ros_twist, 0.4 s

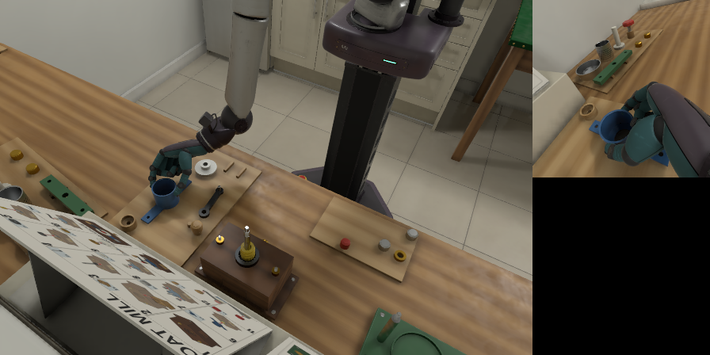R 631 -249 55, 78 14 -61, 18 -98 0, 32, tips 15 14 124, 13 79 125, 6 43 71, -10 40 63, -21 39 57. Base. Camera 1005 241 730, -58 -33 -74, -52 85 3

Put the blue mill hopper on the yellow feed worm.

twist: {linear: {x: 0.008, y: 0.036, z: 0.105}, angular: {x: 0.00, y: 0.00, z: 0.24}}
gripper: {position: 0.018}
thumb: {thumb_x: 0.000, thumb_y: 0.007, thumb_z: -0.003}
index: {index_x: 0.002, index_y: -0.005, index_z: -0.005}
middle: {middle_x: 0.000, middle_y: 0.000, middle_z: -0.010}
ring: {ring_x: 0.000, ring_y: 0.000, ring_z: -0.010}
little: {little_x: -0.001, little_y: 0.002, little_z: -0.007}
cmd_vel: {linear: {x: 0.000, y: 0.000}, angular: {z: 0.000}}
